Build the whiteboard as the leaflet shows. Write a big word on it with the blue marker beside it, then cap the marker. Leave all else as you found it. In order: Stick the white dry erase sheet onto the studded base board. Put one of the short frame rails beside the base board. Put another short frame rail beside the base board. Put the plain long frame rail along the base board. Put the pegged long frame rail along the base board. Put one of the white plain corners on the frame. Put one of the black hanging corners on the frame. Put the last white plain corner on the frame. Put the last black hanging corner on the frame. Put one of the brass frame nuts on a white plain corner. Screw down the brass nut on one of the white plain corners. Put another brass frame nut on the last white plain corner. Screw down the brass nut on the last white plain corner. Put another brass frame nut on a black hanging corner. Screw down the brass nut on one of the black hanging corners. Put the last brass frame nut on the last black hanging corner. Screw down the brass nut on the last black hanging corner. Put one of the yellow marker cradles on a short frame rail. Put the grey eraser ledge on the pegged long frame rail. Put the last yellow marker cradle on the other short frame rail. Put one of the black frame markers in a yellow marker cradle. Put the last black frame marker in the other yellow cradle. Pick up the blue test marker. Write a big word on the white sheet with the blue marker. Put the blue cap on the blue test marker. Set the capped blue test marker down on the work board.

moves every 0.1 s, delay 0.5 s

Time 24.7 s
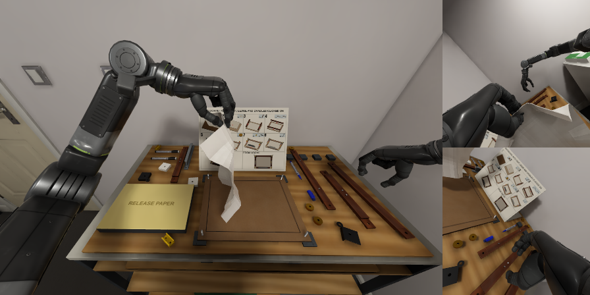C536 R617584327500600500456500590040t515519625i524574626m506574625r490540566l478539560e634556232 L503538329549587499413549501000t516464622i523454623m506455623r490457556l478459551e414563301 E500530

L545501502
L543501502
L538501501e529488500
L533503500e520485499
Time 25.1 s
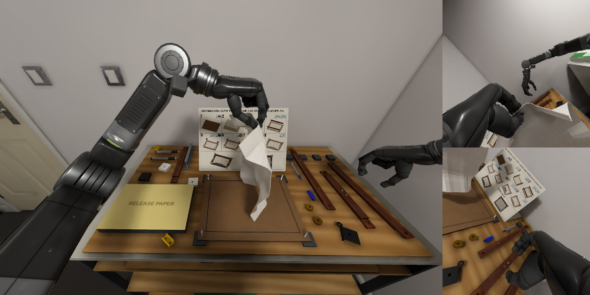C536 R616584327500600500456500590040t515519625i524574626m506574625r490540566l478539560e634556232 L525539331549587499413549501000t516464622i523454623m506455623r490457556l478459551e431559305 E500530

L526504500e515484499
L521505499e511488498
L518506498e509491498
L518506498e510490498
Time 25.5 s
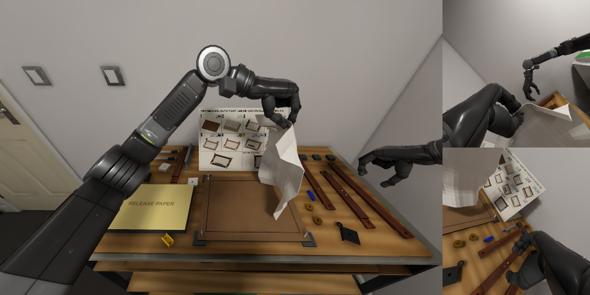C536 R616584327500600500456500590040t515519625i524574626m506574625r490540566l478539560e634556232 L542540332549587499413549501000t516464622i523454623m506455623r490457556l478459551e442556306 E500530

L518506499e512490498
L516505499t503469484i495515491m497518486e512489498
L511504499e509492498
L507502498e506496498
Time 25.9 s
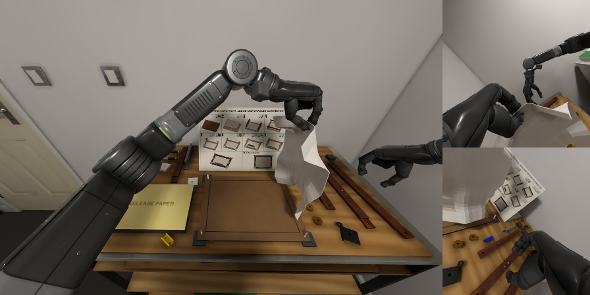C536 R616584327500600500456500590040t515519625i524574626m506574625r490540566l478539560e634556232 L554542332549587499413549501000t516464622i523454623m506455623r490457556l478459551e449550305 E500530

Le503498499
L500499499
hold
L499499499
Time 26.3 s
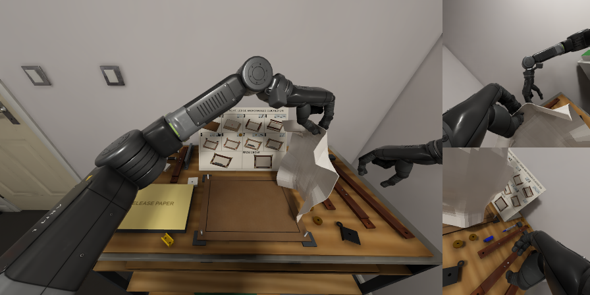C536 R616584327500600500456500590040t515519625i524574626m506574625r490540566l478539560e634556232 L562545332549587500413549501000t516464622i523454623m506455623r490457556l478459551e453546304 E500530

hold
hold
hold
L497498498
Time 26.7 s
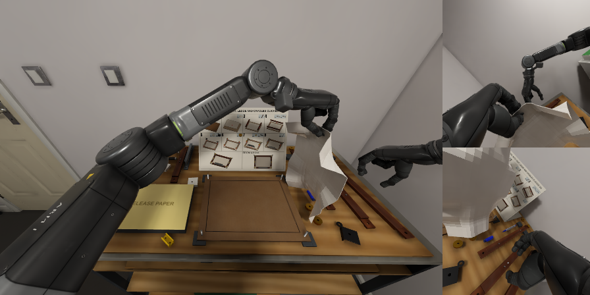C536 R616584327500600500456500590040t515519625i524574626m506574625r490540566l478539560e634556232 L564546332550587500413550501000t516464622i523454623m506456623r490457556l478459551e454545304 E500530

hold
hold
hold
L499501499
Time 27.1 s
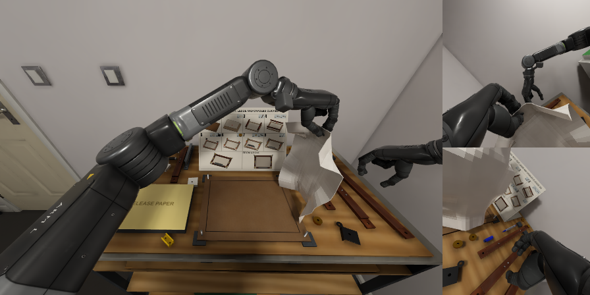C536 R616584327500600500456500590040t515519625i524574626m506574625r490540566l478539560e634556232 L564546332550587500413550501000t516464622i523454623m506456623r490457556l478459551e454545304 E500530

L499504499e500498500
L499508498e497497500
L498511498t502469484e494497500
L497513498e495500501
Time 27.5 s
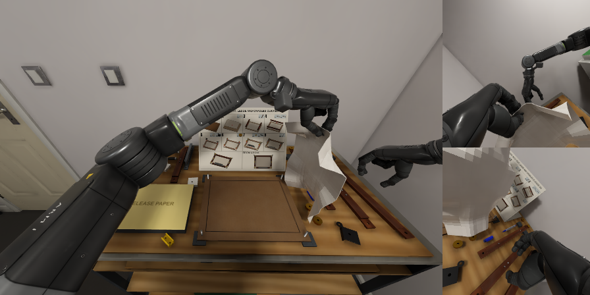C536 R616584327500600500456500590040t515519625i524574626m506574625r490540566l478539560e634556232 L564546332550587500413550501000t516464622i523454623m506456623r490457556l478459551e453545304 E500530

L496513499e495502501
L492509500e492503501
L488505499
L484503499
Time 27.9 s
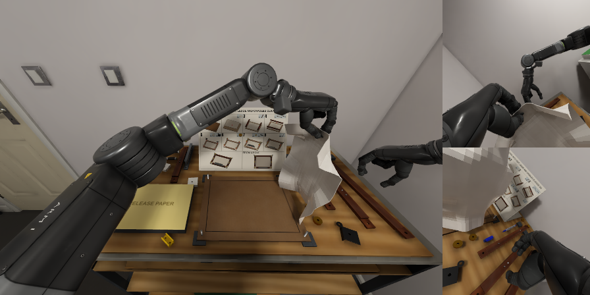C536 R616584327500600500456500590040t515519625i524574626m506574625r490540566l478539560e634556232 L564549332550587500413550501000t516464622i523454623m506456623r490457556l478459551e451545304 E500530

L483501499
L482500499
L482500499
L482502499
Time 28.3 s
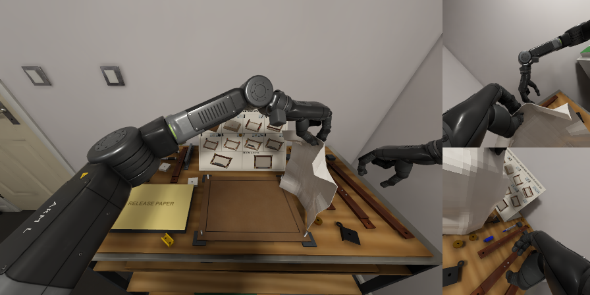C536 R616584327500600500456500590040t515519625i524574626m506574625r490540566l478539560e634556232 L562553332550587500413550501000t516464622i523454623m506456623r490457556l478459551e449545305 E500530

L481504499
L481505499
L481506499
L483508499e485504499
